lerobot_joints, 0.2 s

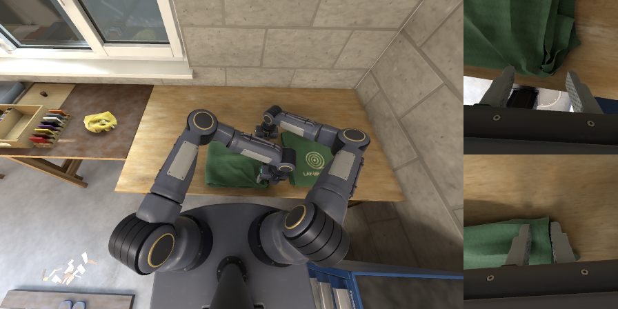R joints 39 84 59 80 -92 72 -133, 545 -195 784, 0 5 -100, -7 -100 -5, 24. L joints -21 94 52 85 -84 79 100, 306 -176 824, 1 14 -99, -7 -99 -14, 64. Torso joints 579. Base. Head -2 61. Camera 39 -5 1575, 48 -2 -88, -4 -100 0
{"right_j1.pos": 38.6, "right_j2.pos": 83.6, "right_j3.pos": 59.4, "right_j4.pos": 80.5, "right_j5.pos": -91.8, "right_j6.pos": 71.9, "right_j7.pos": -133.3, "right_grip.pos": 22, "left_j1.pos": -20.9, "left_j2.pos": 94.5, "left_j3.pos": 52.1, "left_j4.pos": 84.6, "left_j5.pos": -83.9, "left_j6.pos": 79.3, "left_j7.pos": 100.1, "left_grip.pos": 58, "t1.pos": 579.3, "forward.pos": 0.0, "left.pos": 0.0, "turn_left.pos": 0.0, "pan.pos": -2.4, "tilt.pos": 60.9}

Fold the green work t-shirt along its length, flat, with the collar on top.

{"right_j1.pos": 38.6, "right_j2.pos": 83.7, "right_j3.pos": 59.4, "right_j4.pos": 80.4, "right_j5.pos": -91.8, "right_j6.pos": 71.9, "right_j7.pos": -133.3, "right_grip.pos": 19, "left_j1.pos": -20.9, "left_j2.pos": 94.5, "left_j3.pos": 52.1, "left_j4.pos": 84.6, "left_j5.pos": -83.9, "left_j6.pos": 79.3, "left_j7.pos": 100.1, "left_grip.pos": 58, "t1.pos": 579.2, "forward.pos": 0.0, "left.pos": 0.0, "turn_left.pos": 0.0, "pan.pos": -2.5, "tilt.pos": 60.9}
